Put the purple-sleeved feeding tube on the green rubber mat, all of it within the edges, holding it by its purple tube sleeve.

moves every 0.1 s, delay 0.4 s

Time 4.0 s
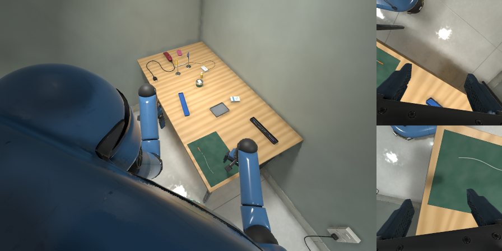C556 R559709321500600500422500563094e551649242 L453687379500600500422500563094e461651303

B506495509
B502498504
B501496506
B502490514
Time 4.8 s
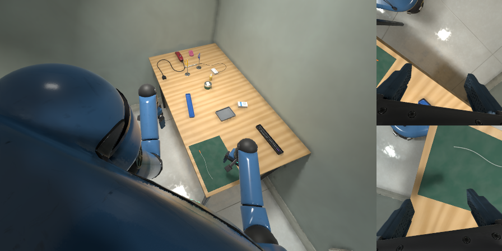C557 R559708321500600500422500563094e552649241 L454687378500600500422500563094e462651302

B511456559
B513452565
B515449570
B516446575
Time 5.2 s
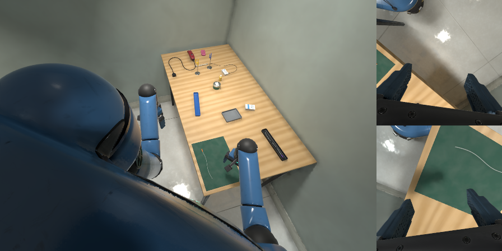C556 R559709321500600500422500563094e551649242 L454687379500600500422500563094e461651303

B516443578
B516442579
B517442579
B517444577
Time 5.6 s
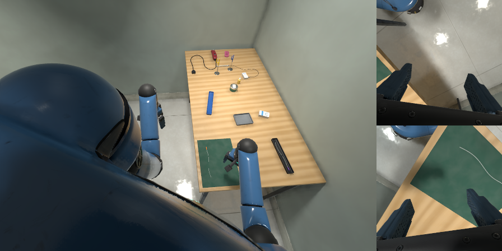C556 R559708322500600500422500563094e552649242 L454687379500600500422500563094e462651303

B516445575
B514448572
B513452567
B512456560
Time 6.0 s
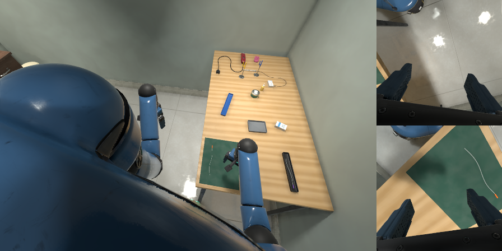C556 R559708322500600500422500563094e551649243 L453687379500600500422500563094e461651304

B510461553
B508467545
B506474536
B505481526
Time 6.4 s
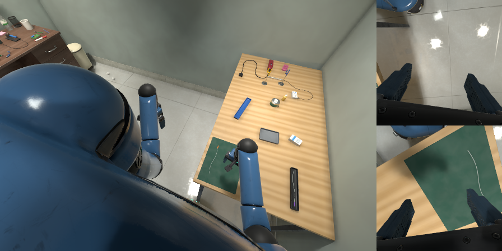C556 R559708322500600500422500563094e551649242 L453687379500600500422500563094e461651303

B503488516
hold
hold
hold
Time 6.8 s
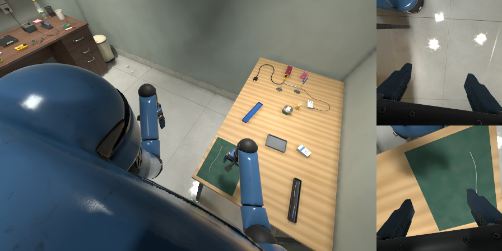C556 R558709322500600500422500563094e550649242 L453687379500600500422500563094e460651303

hold
hold
hold
R510501492500499500460
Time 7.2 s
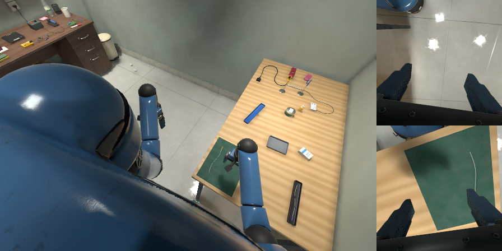C556 R559709321500600500422500563094e551649242 L454687379500600500422500563094e461651303

R520502484500499500460
R530503477500499500460
R537503472500498500460
R540504469500498500460
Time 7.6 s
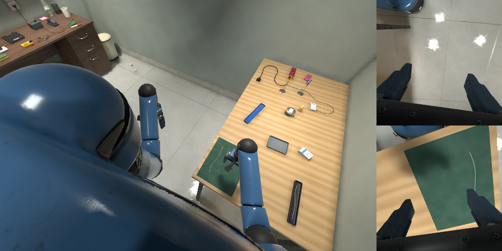C556 R560709320500600500422500562094e551649241 L453687379500600500422500563094e461651303

R541504468500498500460
R541504468500497500460
R541505469500497499471
R541506469500498499500
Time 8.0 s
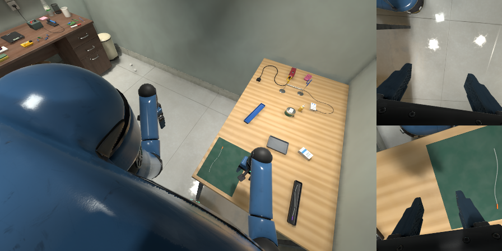C556 R576710308500600500420500560053e554652231 L453687379500600500422500563094e461651303

R541506469500498499500
R541506468499498499500
R541507468499498499500
R541508469500498500500
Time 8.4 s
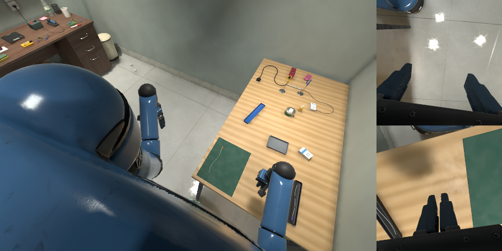C556 R594712294499600501418499557009e556654224 L453687379500600500422500563094e461651303

R541509469500498500500
R541511470499498499500
R539513472499498499500
R532514476500498499500
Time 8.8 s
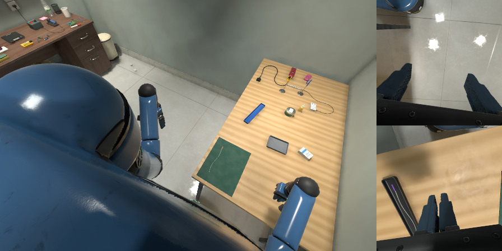C556 R611716280499600501416499555009e559654221 L453687379500600500422500563094e461651303

R526515481500498499500
R517515487
R510513493
R504507497
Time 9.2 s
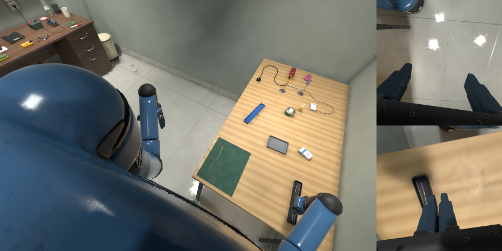C556 R628721268499600501415499552009e564653220 L453687379500600500422500563094e461651303

hold
hold
hold
R500500500
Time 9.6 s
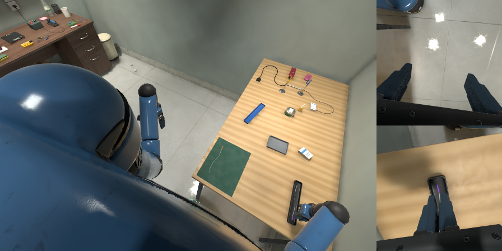C556 R633727264500600500414500551009e567652221 L453687379500600500422500563094e461651303

R500502500500499500500
R499508498
R499515496500499500500
R499520496500499500500
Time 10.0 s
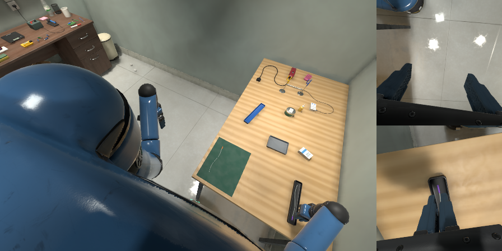C556 R633727264500600500414500551009e567652221 L453687379500600500422500563094e461651303

R499521497500499500500
R500518498500499500500
R500514500
R500510500
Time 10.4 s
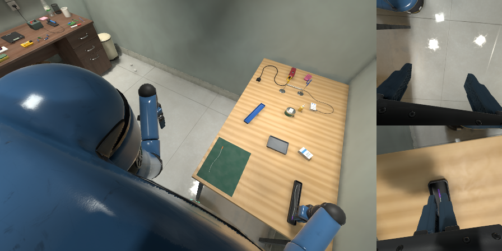C556 R632733263500600500413500550009e568652221 L453687379500600500422500563094e461651303

R500508500
hold
hold
hold
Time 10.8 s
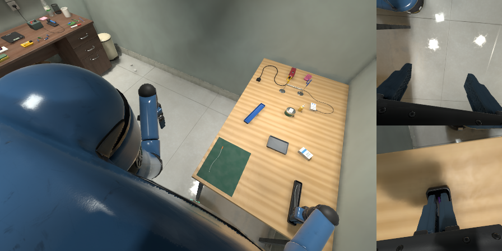C556 R632740262499600500413500549009e570652222 L453687379500600500422500563094e461651303

R499501500500500500491
hold
hold
hold
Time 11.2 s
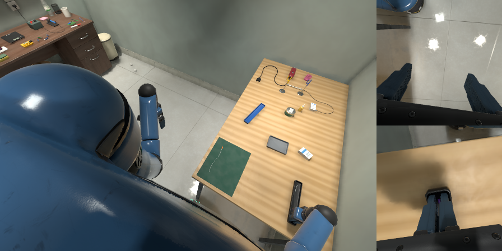C556 R633740263500600500413500549009e570651223 L453687379500600500422500563094e461651303

hold
hold
hold
hold
R500490500
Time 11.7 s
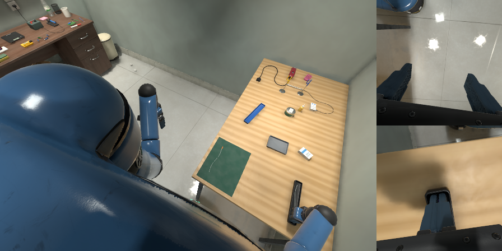C556 R632740263500600500413500549003e570651223 L454687379500600500422500563094e461651303

R500477500
R501464500
R500454500
R499449499
R499447500
R496448505
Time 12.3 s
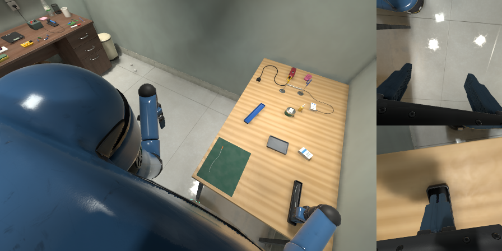C556 R632731263500600500413500549003e567652221 L453687379500600500422500563094e461651303

R491451511
R483457519
R476464527
R470474534
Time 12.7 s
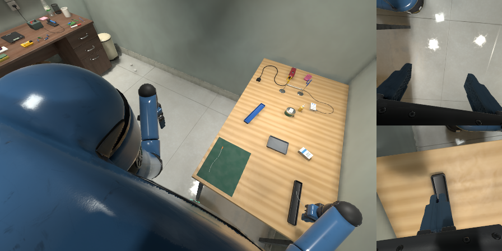C556 R632708263500600500413500549003e565653219 L453687379500600500422500563094e461651303

R466483538
R465491540
R464495540
R464497540
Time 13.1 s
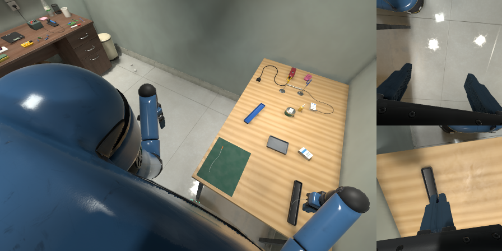C556 R622693274500600500413500549003e564653223 L453687379500600500422500563094e461651303

R464499540
R464500540
R464501540
R464502541
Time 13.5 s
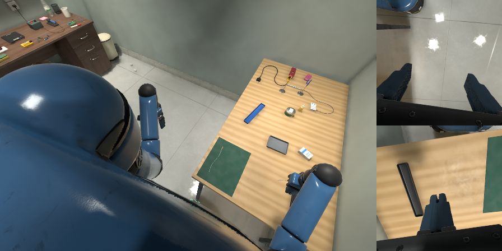C556 R606690292500600499413501549003e562652229 L453687379500600500422500563094e461651303

R465505540
R465508539
R466509537
R471510533
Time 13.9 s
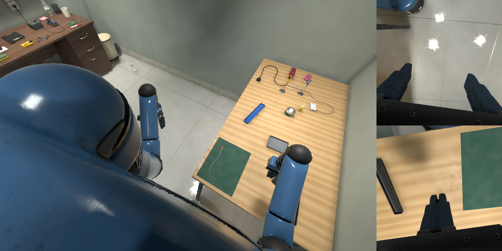C556 R590691309500600499413501549003e560650238 L453687379500600500422500563094e461651303

R476510527
R482508520
R488506514
R494503507
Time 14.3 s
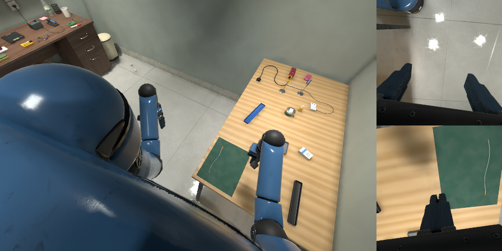C556 R576695325500600499413501549003e558645249 L453687379500600500422500563094e461651303

hold
hold
hold
hold
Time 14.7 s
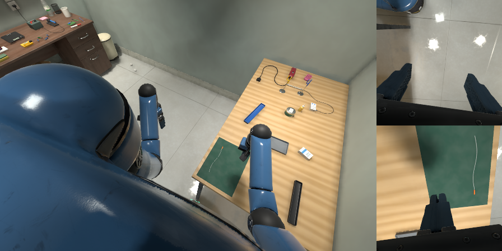C556 R570698332500600500413500549003e556643253 L453687379500600500422500563094e461651303

R500500500
hold
hold
hold
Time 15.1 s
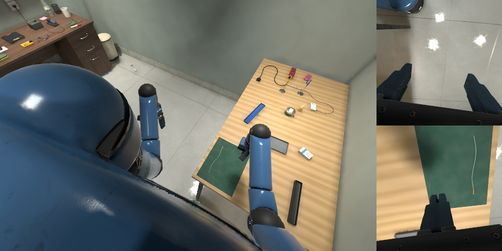C556 R570698332500600500413500549003e556643254 L453687379500600500422500563094e461651303

hold
hold
hold
hold
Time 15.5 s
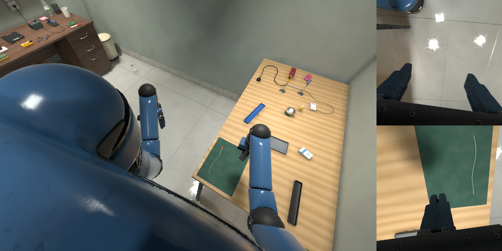C556 R570698332500600500413500549003e556643254 L453687379500600500422500563094e461651303

hold
hold
R497511494
R494522488
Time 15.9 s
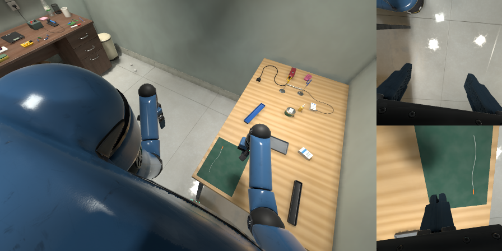C556 R570698332500600500413500549003e556643254 L453687379500600500422500563094e461651303

R489526479
R485526472
R483527468
R483528469
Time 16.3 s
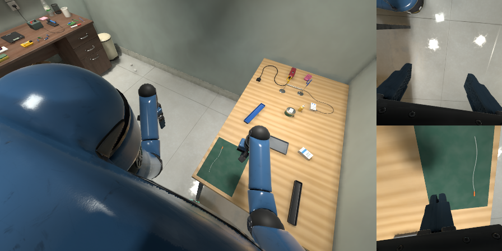C556 R569703330500600500413500549003e555644251 L453687379500600500422500563094e461651303

R484532473500501500500
R487535478
R490538483
R493538488
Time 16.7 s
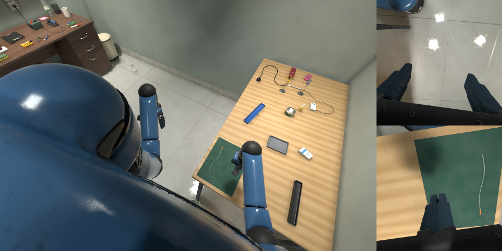C556 R562715317500600500413500549003e552650238 L453687379500600500422500563094e461651303

R496533492
R498526495
R498519497
R499513498
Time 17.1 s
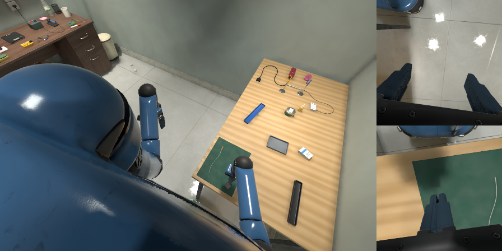C556 R557731309500600500413500550003e550652232 L453687379500600500422500563094e461651303

R500507499
hold
hold
R500500500500500500511
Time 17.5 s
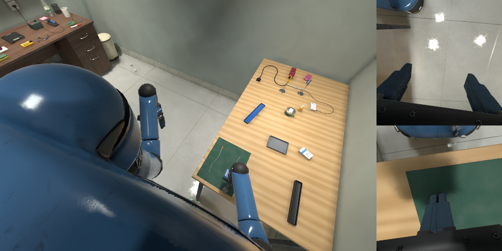C556 R557741307500600500413500550003e550652234 L453687379500600500422500563094e461651303

hold
hold
hold
hold
hold
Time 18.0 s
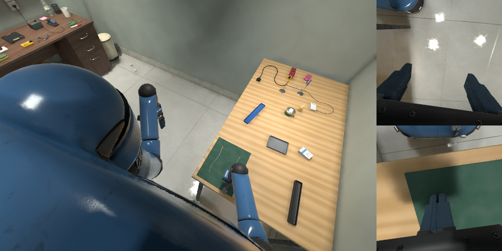C556 R557741307500600500413500550003e550652234 L453687379500600500422500563094e461651303

R500498500500500500516
R500486500
R500472500500500500540
R500459500500500500540
R500452499500500500540
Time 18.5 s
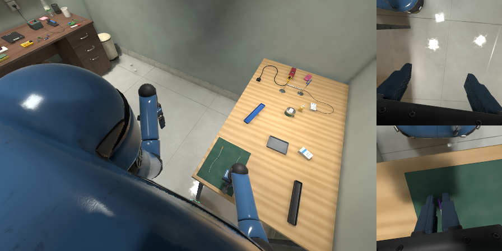C556 R557741307500600500413500550021e550652234 L453687379500600500422500563094e461651303

R500454500500500500536
R500459500
R500467500
R500476500
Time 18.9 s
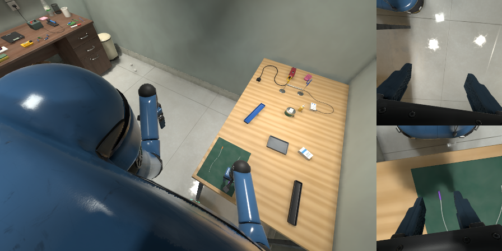C556 R557727307500600500413500550065e550653228 L453687379500600500422500563094e461651303

R500487500
hold
R500499500
hold
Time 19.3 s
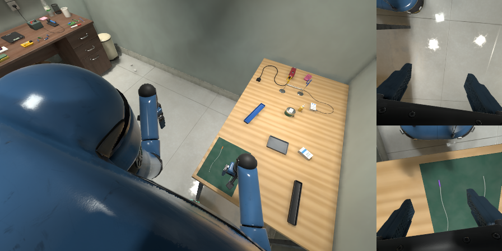C556 R557711307500600500413500550094e550653227 L453687379500600500422500563094e461651303

hold
hold
hold
hold
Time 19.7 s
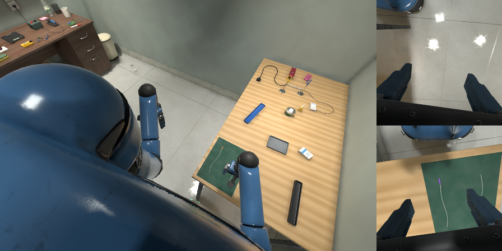C556 R557709307500600500413500550094e550653228 L453687379500600500422500563094e461651303

hold
hold
hold
hold
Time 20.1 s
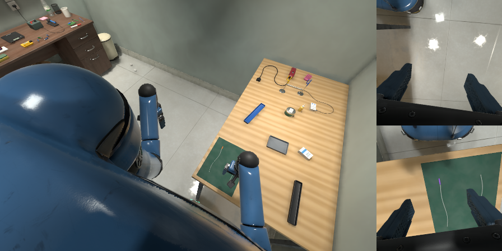C556 R557709307500600500413500550094e550653228 L453687379500600500422500563094e461651303

hold
hold
hold
hold
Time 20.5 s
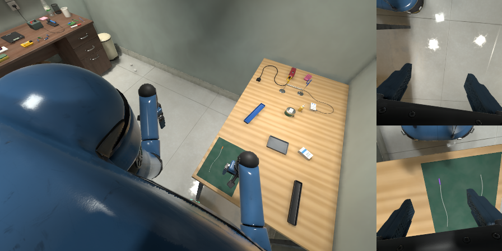C556 R557709307500600500413500550094e550653228 L453687379500600500422500563094e461651303

done
